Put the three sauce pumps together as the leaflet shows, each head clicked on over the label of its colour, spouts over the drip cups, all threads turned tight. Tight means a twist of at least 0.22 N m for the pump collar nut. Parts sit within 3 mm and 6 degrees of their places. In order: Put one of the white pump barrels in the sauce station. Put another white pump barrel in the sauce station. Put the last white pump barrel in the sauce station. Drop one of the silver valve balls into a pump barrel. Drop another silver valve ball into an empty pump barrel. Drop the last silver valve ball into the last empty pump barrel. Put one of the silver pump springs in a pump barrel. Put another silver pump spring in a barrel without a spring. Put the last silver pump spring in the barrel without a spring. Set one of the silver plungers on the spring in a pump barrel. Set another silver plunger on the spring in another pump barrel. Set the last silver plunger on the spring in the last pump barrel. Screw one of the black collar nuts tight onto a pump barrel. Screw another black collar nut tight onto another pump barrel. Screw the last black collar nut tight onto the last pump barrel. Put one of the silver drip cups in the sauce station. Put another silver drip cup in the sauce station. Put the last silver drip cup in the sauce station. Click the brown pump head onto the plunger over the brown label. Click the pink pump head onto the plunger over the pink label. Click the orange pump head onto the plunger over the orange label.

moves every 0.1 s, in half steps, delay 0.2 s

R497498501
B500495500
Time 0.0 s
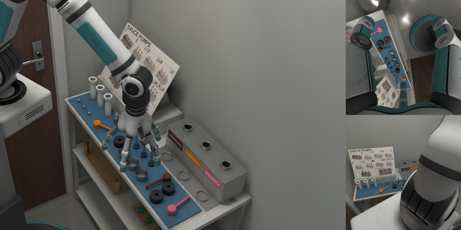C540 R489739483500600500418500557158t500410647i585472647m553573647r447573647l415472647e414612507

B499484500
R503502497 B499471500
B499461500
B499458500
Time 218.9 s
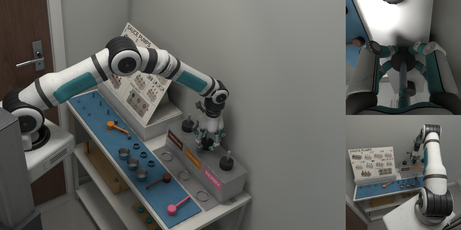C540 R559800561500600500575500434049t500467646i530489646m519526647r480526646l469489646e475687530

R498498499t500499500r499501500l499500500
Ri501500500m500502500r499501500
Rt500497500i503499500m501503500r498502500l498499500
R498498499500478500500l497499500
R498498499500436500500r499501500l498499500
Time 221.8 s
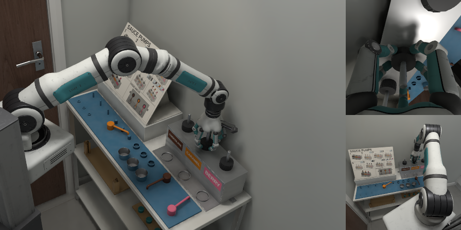C540 R559800560500600500400500492050t500467646i532490646m519527647r480527646l469490647e475687530

R498498499500600500500t500506497i491503496m493490495r506491496l511503495
R498498499500600500500m493491495
R498496499500600500500m493492496
R498496499500602500500r504493497
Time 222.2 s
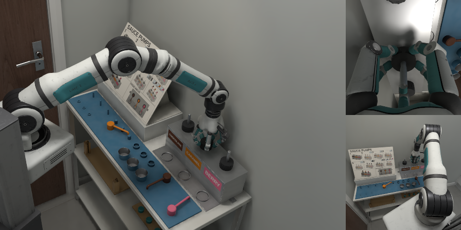C540 R559800560500600500424500565048t500469646i530490646m519526646r481526646l470490646e475687530

R498496499500602500500i492504497
R498496499500600500500l509503497
R498496499500600500500
R498496499500600500500
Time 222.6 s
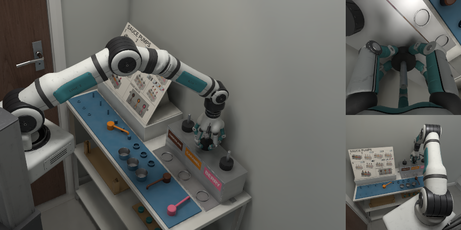C540 R559800560500600500481500598048t500469646i530490646m519526646r481526646l470490646e475687530

R498496499500600500500
R498496499500600500500
R498496499500602500500
R500496500500602500500
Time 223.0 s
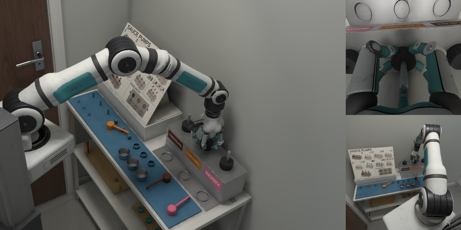C540 R559800560500600500554500584048t500469646i530490646m519526646r481526646l470490646e475687530

R500496500500600500500
R498496499501600498500
R498496499501600498500
R500496500500600500500
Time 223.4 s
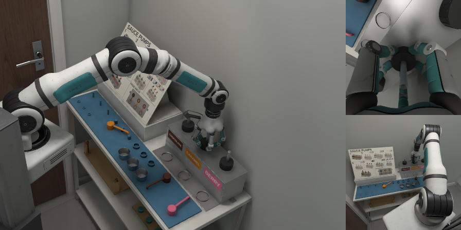C540 R559800560500600500597500522047t500468646i530490646m519525646r481525646l470490646e475687530

R500496500500602500500m492494497r504493497
R498496499501602498500i493507497r502492497l511500496
R498498499501578498500i494508497m490497497r500490497l512495496
R498498499500538500500l513492496
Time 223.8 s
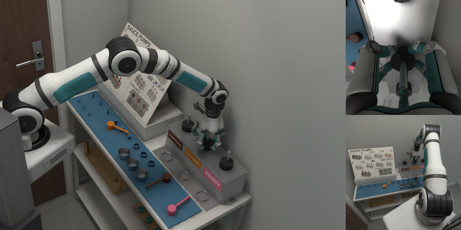C540 R559800560500600500586500449047t500468646i529488646m520523646r484527646l468495646e475687530

hold
hold
R498496499t500505498i495505498m494497498r501494498l509499497
Rt500502499i499502499m498499499r500498499l503502499
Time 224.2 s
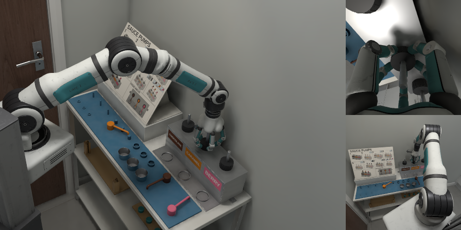C540 R559800560500600500570500429047t500468646i529488646m519524646r482526646l469493646e475687530

Rt500499500i501500500m501500500r500501500l499503500
Rl499503500
Rt500499500i501500500m500501500r499500500l499502500
R498492499t500499500i501500500m500501500r499500500l499502500
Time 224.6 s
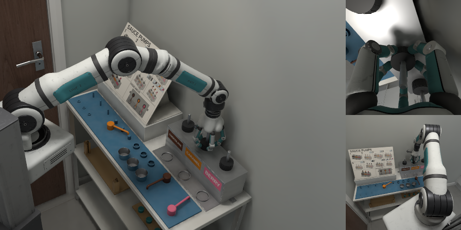C540 R559800561500600500570500429049t500467646i530488646m520525646r482527646l468491647e475687530

R496474498500498500500t500497500i503499500m501503500r498502500l497501500
R494450498500490500500t500501500i499500500m500499500r500499500l501501499
R487430495500480500500i499501500m500501500l500499499
R477422493500472500500t500502500i500501500r500499500l501498500
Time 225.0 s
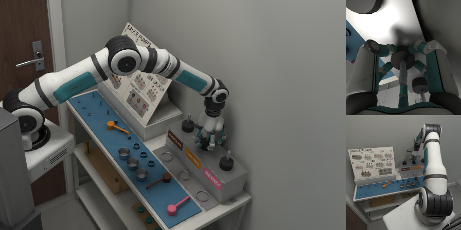C540 R559796560500600500571500430053t500465646i532487646m520527646r481528646l466493647e473684530

R462430487500468500500i501502500l501497500
R445446482500468500500t500499500
R430470476500468500500m500501500
R421490472499466502500l500499500
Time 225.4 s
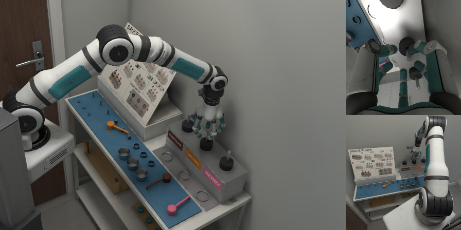C540 R551780558501600500586499449051t500466646i532489646m520527646r481527646l467491646e465671527

R417510471499466502500
R419524471499466502500r499501500
R421534472499466502500
R422540473500466500500r499500500
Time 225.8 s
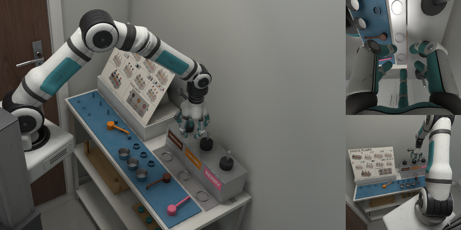C540 R533782552500600500596500473052t500466646i532489646m520528646r481527646l467490646e455661523

R424544474500466500500
R424546474500466500500
R429548473500466500500
R429550473499466502500
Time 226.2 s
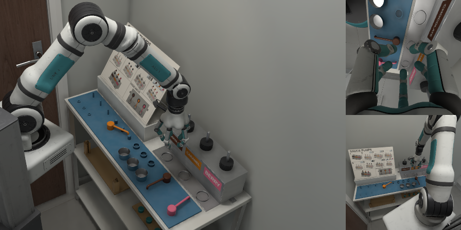C540 R519791547501600500600499496053t500466646i532489646m520528646r480528646l467490646e449656522

R431552474499468502500
R433552475500468500500
R434552476500466500500
R437550479500468500500
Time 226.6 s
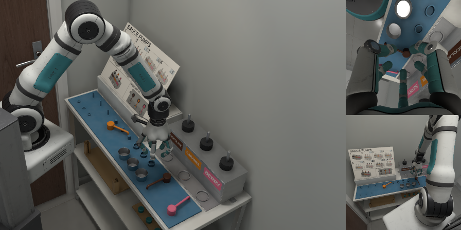C540 R502804541500600500597500525053t500466646i532489646m520528646r479528646l467490646e449656521

R451542482500476500500
R467530486500484500500
R483514493500490500500
R493502497
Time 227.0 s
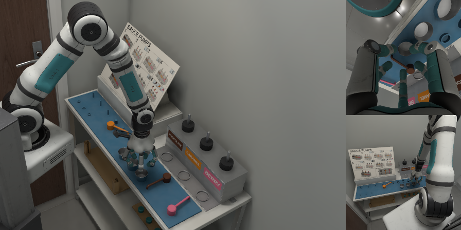C540 R492813537500600500591500542053t500466646i532489646m520528646r479528646l467490646e451658522

hold
hold
hold
hold
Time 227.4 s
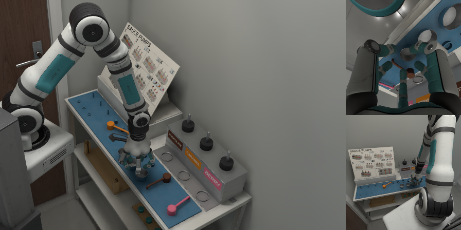C540 R490814537500600500589500545053t500466646i532489646m520528646r479528646l467490646e452658522

R501500498
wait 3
R498506499t500502500i498501500m498498500r501499500l503501500
R498514499t500506500i495502500m496495500r503496500l506502500
R499516497t500509500i492503500m494492500r505493500l510503500
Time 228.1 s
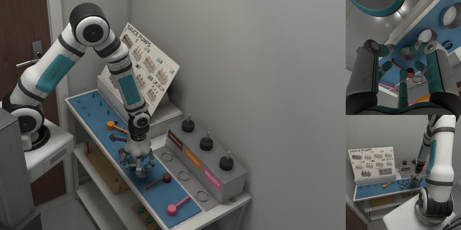C540 R490814537500600500589500545053t500466646i532489646m520528646r479527646l467490646e452658523

R501514498t500511500i490503500m493491500r506492500l511503500
R498516499t500507501i491503501m497496500r506492501l505501500
R498516499i496501501m497496500r503497501l505501500
R498514499t500503500i497501500m498497500r503497500l503501500
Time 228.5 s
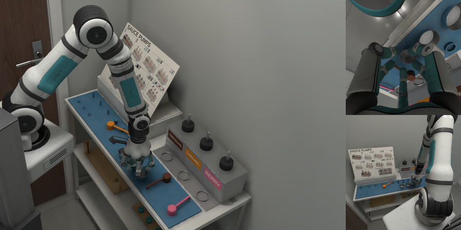C540 R490818537500600500589500545032t500477646i523493646m514519647r485520646l478493647e455661524

R499514497t500505498i495502497m496494497r503496497l507502497
R499516497t500502500i498501500m500499500r501498500l501501500
R498516499m500499500
R498516499m501501501l498500501
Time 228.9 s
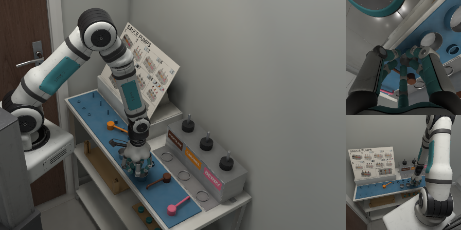C540 R490822536500600500589500545023t500481646i518494645m511515645r488516645l482494645e458664525

R500518500
R501520498
R499520497t500503499i497501499m499499500r502498499l502500500
R498512499t500506499i494502499m497497500r504495499l504501500
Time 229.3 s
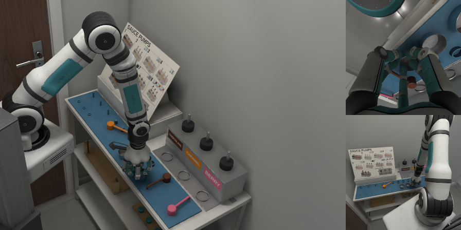C540 R490827537500600500589500545025t500480647i519494647m512516646r488517647l480494646e461667526

R498506499r502496500
Rt500505500i495501500m498496500l505501500
R499502497t500504500i498501500m498496500r501496500l505501500
R499502497t500504500i501500500m498496500r502496500l505501500
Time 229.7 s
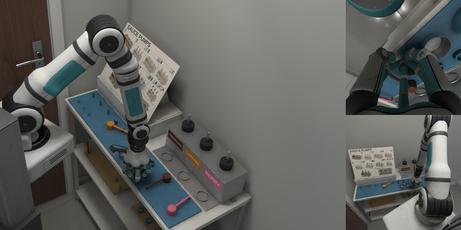C540 R490829537500600500589500545015t500485646i515495646m509514646r492513646l483495647e462668526

R498502499t500504500m498496500r502496500l505502500
R498502499t500504500m498496500r502496500l501501500
R498504499t500505500m500499500r502495500
Rt500505500r503495500
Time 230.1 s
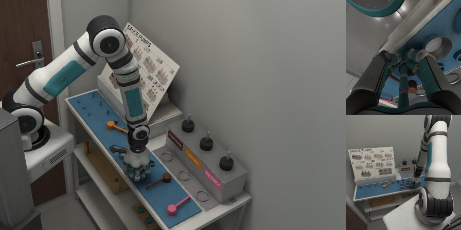C540 R490829537500600500589500545008t500490647i515495647m507511647r493511647l487495648e463669526

Rt500506499r504493501
Rt500503498i496501498m497496498r505491499l506502497
Rt500509494i488504493m492489493r508487490l515505492
R499498497t500514490i480507488m487482487r513480481l522507486
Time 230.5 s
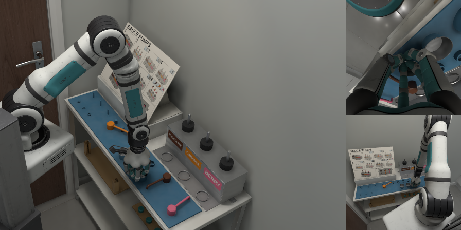C540 R491829537500600500590500545005t500492648i515495647m507510647r495510650l486496648e463669526

R503478497t500516489i480508487m486481484r514479478l523508484
R511456494501498498500i482507488r513480481
R531454489503496497500i484507489
R552462482503496497500
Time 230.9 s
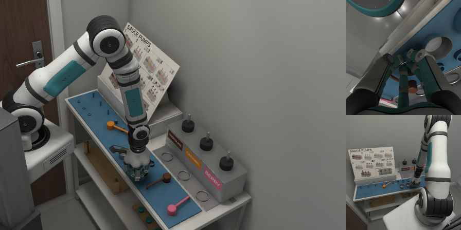C540 R491826536501600500589499545001t500494646i511495645m506508646r496508648l489496646e460666525

R577470475504496495500
R589478471505494493500
R594486469503494493500
R597490468503494493500
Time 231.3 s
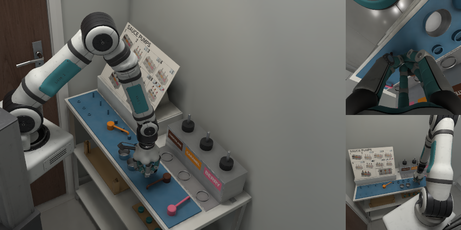C540 R505819532504600503588495548001t500494646i511496645m506508646r496508647l489496646e461664518

R597496468503492493500
R597500468504492491500
R597506468504494491500
R594512469504494491500
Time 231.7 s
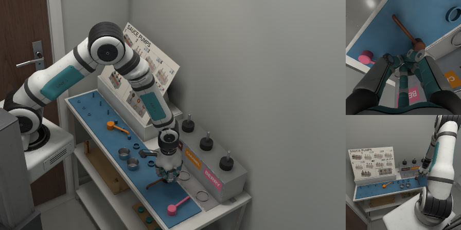C540 R527818525508599506585490552001t500494646i511496645m506508646r496508647l489496646e468671513

R584520474503494493500
R570526477503496493500
R545530484502496494500t500514491i485507490m486481484l522506485
R525528491502496494500
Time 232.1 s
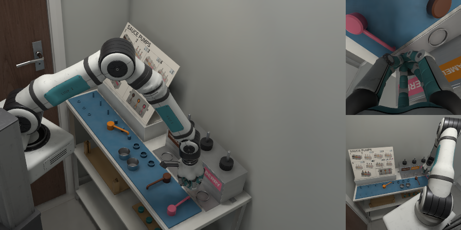C540 R549822519514599510581483556001t500494646i511496645m506508646r496508647l489496646e476681509

R510516497
hold
hold
hold
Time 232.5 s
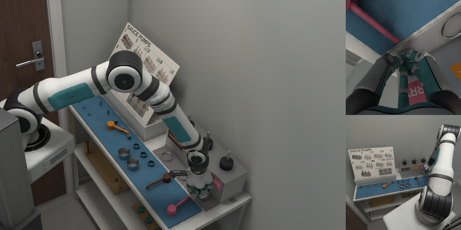C540 R553827518515598511580481557001t500494646i511496645m506508646r495508647l489496646e479686508

R498498499
R498504499
R498512499
R498516499t499513491i485508490m485481483
